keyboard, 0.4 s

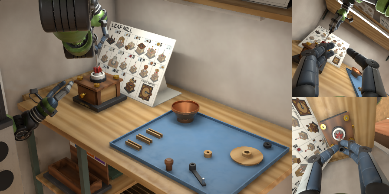R -221 623 1782, -8 100 -3, -83 -8 -55, 4, tips 0 -11 145, 12 9 147, -12 11 146. L -318 702 1563, 56 -36 74, 60 -45 -67, 30, tips 0 24 145, 12 -23 146, -12 -23 146. Base. Camera 880, -1 44 90, 100 3 0

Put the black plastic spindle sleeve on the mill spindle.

R> f41 w1 x4 L> x1
